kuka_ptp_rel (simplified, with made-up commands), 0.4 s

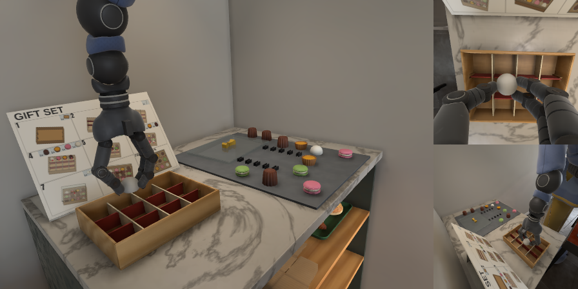R joints -14 135 -41 122 -22 14 -92, 404 -715 962, 0 -1 -100, -85 -53 1, 30, tips 0 -27 176, 15 29 178, -15 22 177. Torso joints 727. Base. Camera 308 -107 1225, -18 -94 -30, -98 21 -6

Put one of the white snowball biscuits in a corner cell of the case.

PTP_REL {A1 -6.91, A2 -1.03, A3 9.26, A4 -4.78, A5 -1.79, A6 2.10, A7 2.39}
GRIP(14.5)
SET_thumb({thumb_x 0.0, thumb_y 5.4, thumb_z -2.6})
SET_index({index_x 0.0, index_y -3.5, index_z -2.0})
SET_middle({middle_x 0.0, middle_y -2.8, middle_z -1.1})
SET_base({forward -0.1, left 0.0, turn_left -0.04})
